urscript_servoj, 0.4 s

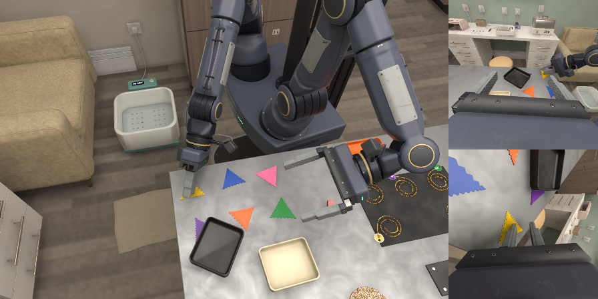R joints -65 61 -17 85 12 7 81, 432 314 27, 43 56 -71, 43 56 71, 27. L joints 90 -10 -6 114 65 91 51, 237 481 205, 92 -18 -36, -20 -98 -2, 110. Torso joints 428. Camera 481 707 785, -20 -53 -83, -94 35 0
servoj([-1.1423, 1.0611, -0.2997, 1.4834, 0.2103, 0.1237, 1.4224]) # right
rq_move(193) # right
servoj([1.5714, -0.1677, -0.0971, 1.9893, 1.1260, 1.5967, 0.8829]) # left
rq_move(0) # left
set_torso([0.428])

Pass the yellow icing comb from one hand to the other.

servoj([-1.0637, 0.9905, -0.2243, 1.5987, 0.1757, 0.0632, 1.3550]) # right
rq_move(191) # right
servoj([1.5709, -0.1702, -0.0965, 1.9898, 1.1259, 1.5965, 0.8848]) # left
